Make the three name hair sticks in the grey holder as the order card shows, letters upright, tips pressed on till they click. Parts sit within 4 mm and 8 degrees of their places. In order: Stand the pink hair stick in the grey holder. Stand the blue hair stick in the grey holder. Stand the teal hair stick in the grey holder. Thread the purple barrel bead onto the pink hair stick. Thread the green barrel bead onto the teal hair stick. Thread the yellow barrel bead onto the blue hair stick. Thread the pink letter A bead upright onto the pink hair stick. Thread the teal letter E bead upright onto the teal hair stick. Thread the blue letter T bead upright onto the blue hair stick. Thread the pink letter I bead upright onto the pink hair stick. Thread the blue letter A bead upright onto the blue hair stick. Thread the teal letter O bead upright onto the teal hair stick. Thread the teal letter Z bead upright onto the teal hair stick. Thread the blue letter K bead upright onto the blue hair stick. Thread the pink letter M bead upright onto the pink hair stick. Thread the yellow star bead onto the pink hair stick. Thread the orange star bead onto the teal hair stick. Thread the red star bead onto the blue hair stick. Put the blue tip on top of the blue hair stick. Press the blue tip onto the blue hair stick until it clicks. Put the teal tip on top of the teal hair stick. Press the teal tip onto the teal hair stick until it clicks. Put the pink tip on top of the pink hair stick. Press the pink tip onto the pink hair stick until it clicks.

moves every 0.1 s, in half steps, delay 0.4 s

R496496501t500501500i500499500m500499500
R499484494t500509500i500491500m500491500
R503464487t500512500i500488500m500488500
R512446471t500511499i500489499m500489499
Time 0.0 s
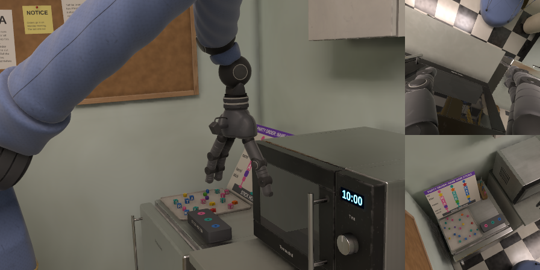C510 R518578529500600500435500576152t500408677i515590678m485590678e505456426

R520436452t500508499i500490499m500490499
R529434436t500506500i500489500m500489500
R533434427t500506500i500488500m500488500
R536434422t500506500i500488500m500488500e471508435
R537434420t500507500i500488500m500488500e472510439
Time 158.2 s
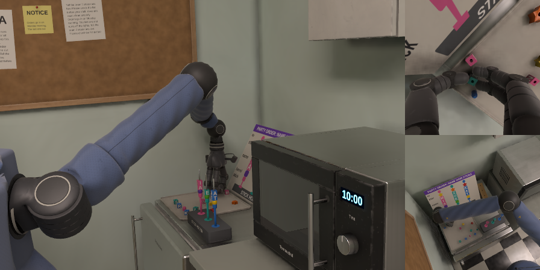C510 R508645721498600495456494411008t500482658i515509660m485516660e494523618

R500482498
R498478498
R496478499
R498478498
R500480498
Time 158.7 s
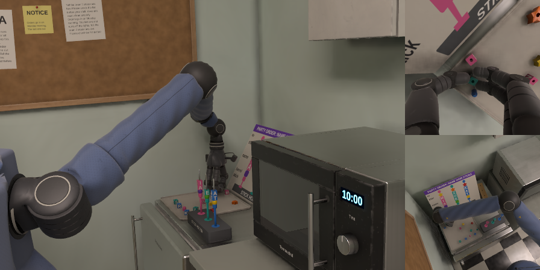C510 R509643721498600495456494411006t500483659i515509659m485516660e493522617

R500486498
R498492498
hold
hold
R498472490
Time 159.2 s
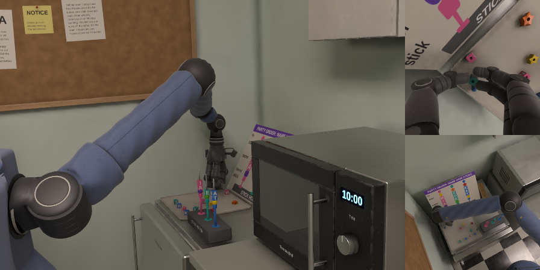C510 R509639721498600495456495411006t500483659i515509659m485516660e492520617

R495448479500502500500
R492430457500504500500e513474464
R492428436500506500500
R490430420500508500500
R487434407498508500500
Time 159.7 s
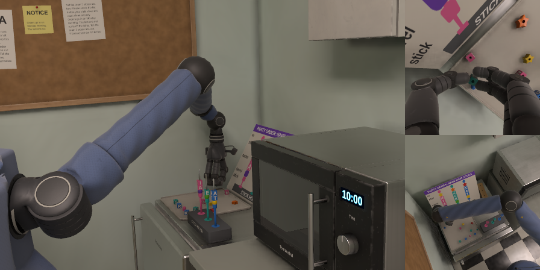C510 R509636721498600495456494411006t500483659i515509659m485516660e492518616

R485440399498508500500
R487444396498508500500
R487446394496508501500
R487448394496510501500
R487450394496510501500e533494411
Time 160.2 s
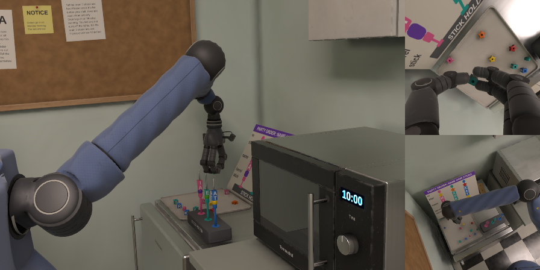C510 R506617700498600496450496414006t500483659i515509659m485516660e499507596

R486450392496510501500e533498411
R488452390496510501500
R486454390496508501500
R485456395496508501500
R485460399496508501500
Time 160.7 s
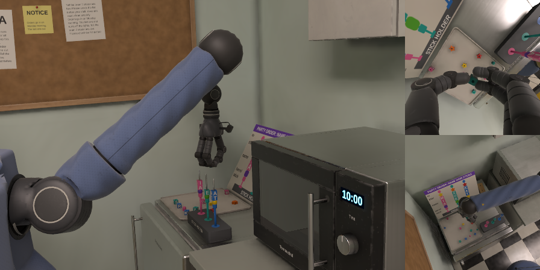C510 R503604672498600496443496418006t500483659i515509659m485516660e510502568

R488462400496508499500e499488414
R488464400496506499500e477468409
R485466405496506501500e459452411
R487472413498504500500e448446415
R491488434498504500500e451452435
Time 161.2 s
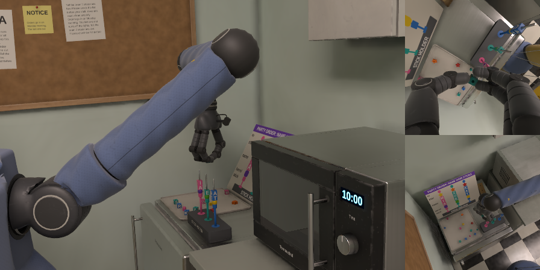C510 R501594647497600497437496423006t500483659i515509659m485516660e517502541

R494508456e463466461
R497518478e482484484
R498514492
R499508496
hold
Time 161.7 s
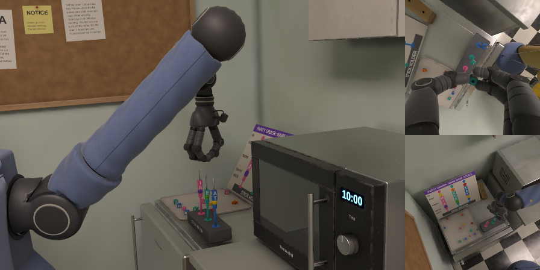C510 R498588623497600496433495426006t500483659i515509659m485516660e507491517

R497498497
hold
hold
hold
hold
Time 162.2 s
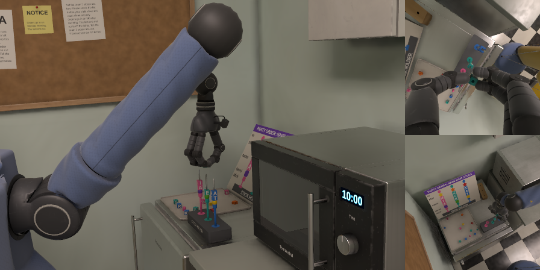C510 R498591621497600495433494426006t500483659i515509659m485516660e505489515

R500506500500504500500
R501514504500508500500
R501520504
R500520500
R497518497
R497514497
hold
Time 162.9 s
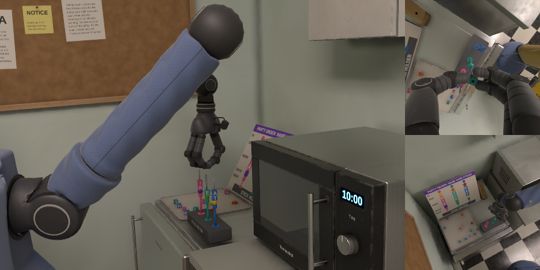C510 R499593622497600495431494428006t500483659i515509659m485516660e506491516

R498500498
hold
hold
R498514498
R497530497
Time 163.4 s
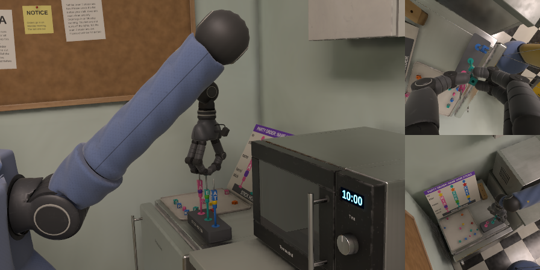C510 R499598622496600495430494429006t500483659i515509659m485516660e509493516

R498542498
R498544498
R498536498
R497524497t500502499m500497499
R497510497t500501500m500499500
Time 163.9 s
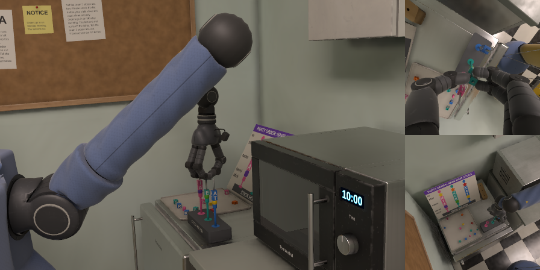C510 R499603622497600495430494428006t500483659i515509659m485516660e510495517

Rt500499500i500501500m500501500
Rt500497500i500503500m500502500
Rt500496500i500504500m500504500
Rt500496500i500505500m500505500
Rt500498500i500507501m500502500
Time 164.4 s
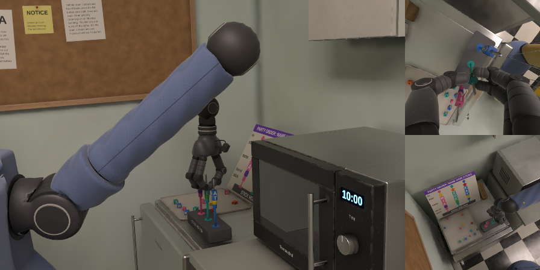C510 R499611622497600495430494428007t500483659i515509659m485516660e515499519

Ri500506501
hold
hold
Ri500501500
hold
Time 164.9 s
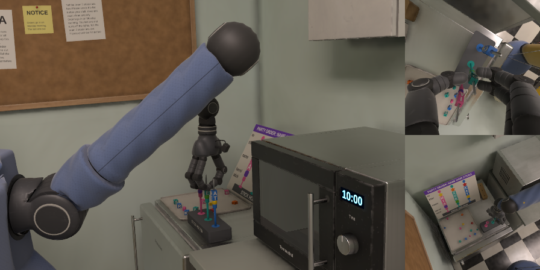C510 R499611622497600495430494428017t500479659i515516660m485520660e515500519

hold
hold
hold
R498472498
R498446500500502500500
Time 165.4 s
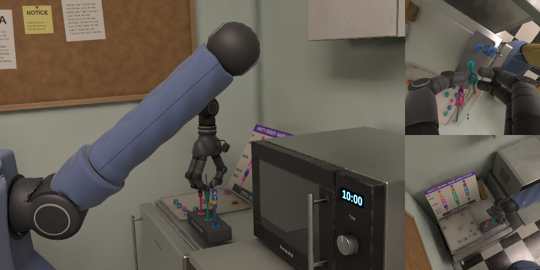C510 R499611622497600495430494428018t500479659i515519660m485520660e515500519

R497426503500504500500
R492420512500512498500
R486434548502532498500
R480460582502552498500
R477488599502566498500
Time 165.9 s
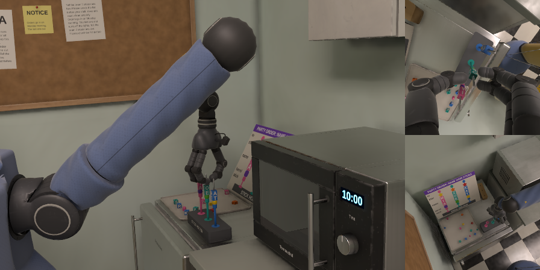C510 R499603622496600495430494429018t500479659i515519660m485520660e512497518

R475504600502572498500
R475516590504574499500
R477526581504574499500
R482538574504574499500
R482552568506574501500
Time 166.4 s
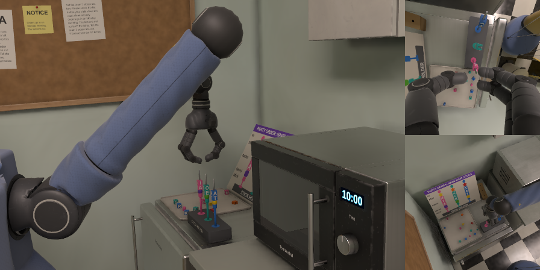C510 R495592640498600497407497464018t500479659i515519660m485520660e507490530

R483564559506574501500
R486574548504574501500
R488584538504574501500
R490590527507570503500
R493586516507558503500
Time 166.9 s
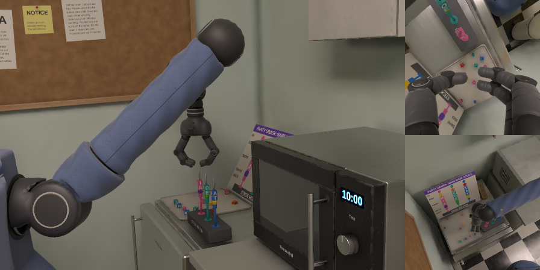C510 R489602662498600500405498532018t500479659i515519660m485520660e509496552

R495576507504546501500
R496562501502532502500
R496548499502520502500
R498532498502510502500
R499518496
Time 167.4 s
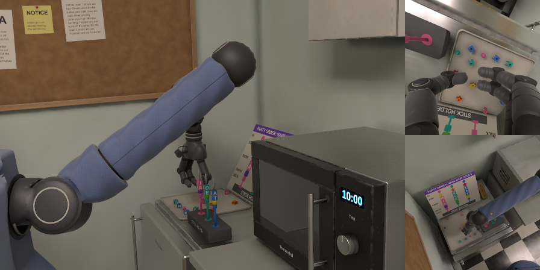C510 R487625671498600504441496581018t500479659i515519660m485520660e517509564

R497506497502500500500
R498500498
hold
hold
hold
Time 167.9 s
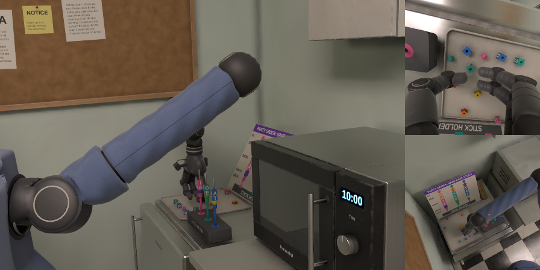C510 R487636671498600505452495588018t500479659i515519660m485520660e521516567

R502510498500490500500
R503522497500482500500
R503530497500486500500
R501530496
R499526496
R498520498
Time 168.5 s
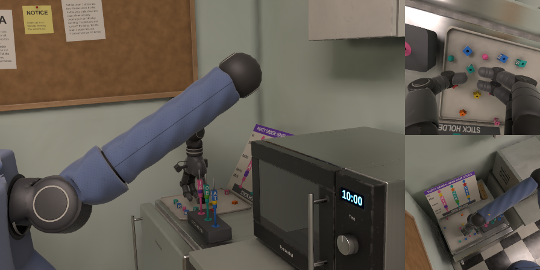C510 R488638671498600505448495585018t500479659i515519660m485520660e521517567

R498510498
hold
hold
Rt500504500i500496500m500495500
Rt500505500i500495500
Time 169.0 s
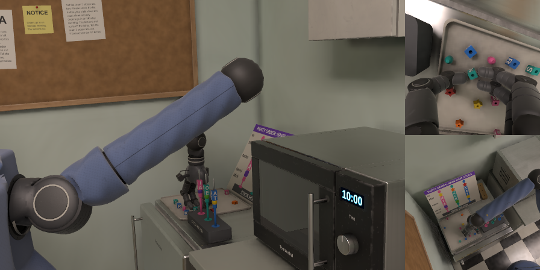C510 R488645671498600505444495583018t500479659i515519660m485520660e523520569

Ri500495500m500495500
Rt500503500i500495500m500494500
Rt500498500i500500499m500495500
Rm500494500
Rt500500499i500499500m500498500
Rt500503499i500497499m500499499
